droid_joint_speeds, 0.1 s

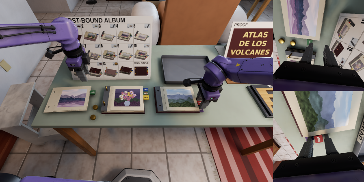R joints 139 40 26 113 94 70 -67, 468 -269 24, 1 -11 -99, 100 8 0, 35. L joints 139 40 34 97 -31 -82 -30, 525 271 102, 0 0 -100, 100 8 0, 33. Torso joints 658. Base. Head 4 53. Camera 124 5 545, 60 4 -80, 7 -100 0

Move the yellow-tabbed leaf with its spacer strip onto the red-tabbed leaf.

[0.32, 0.04, 0.03, 0.02, 0.12, 0.32, -0.24, 0.63, 0.01, 0.01, 0.00, 0.01, 0.00, 0.00, 0.00, 0.65, 0.000, 0.000, 0.000, 0.00, 0.00, 0.00]
